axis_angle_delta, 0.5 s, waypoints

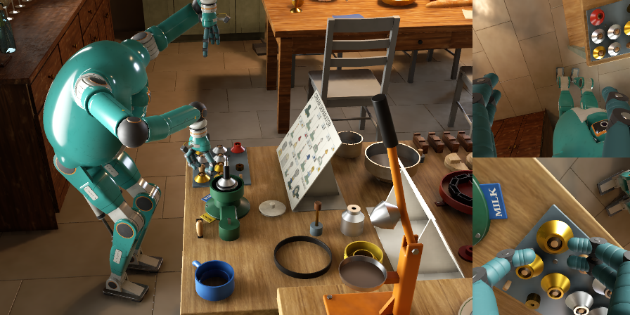R 450 -189 795, 5 -2 -100, -88 47 -5, 36, tips 0 -27 130, 12 26 131, -12 26 131. L 375 229 1114, 0 0 -100, 0 -100 0, 126, tips 0 75 145, 12 -74 147, -12 -74 147. Base. Camera 997 -1829 1871, -21 83 -51, 97 24 -2

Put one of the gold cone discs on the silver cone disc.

right position: -0.1 0.1 -1.0; rotation: 0.49 0.05 -0.87 0.3; gripper: 3.7; thumb: 0.0 -0.1 0.0; index: 0.0 0.0 0.0; middle: 0.0 0.0 0.0
left position: 0.0 0.0 0.0; rotation: 0.13 0.93 0.34 0.1
base: 0.0 0.0 0.0
